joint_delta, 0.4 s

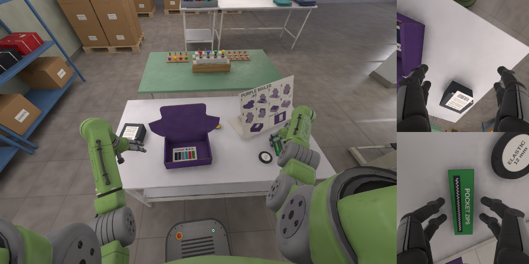R joints 40 34 28 25 33 -105 -84, 512 -558 25, 0 1 -100, 23 97 1, 67, tips 19 -41 146, 18 42 146, -18 41 146, -18 -42 146. L joints 15 -30 83 61 52 -133 -34, 479 288 146, 17 -1 -99, -35 93 -7, 126, tips 18 74 147, 18 -74 147, -18 -74 147, -18 74 147. Torso joints 714. Base. Head -7 53. Camera 107 -11 772, 59 -7 -80, -12 -99 0

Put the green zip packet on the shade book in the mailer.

R499506474501483534480482t500509499i500488499m500488499r500512499 L499501500499499500501499t500500500i500501500m500500500r500500500 B500500500
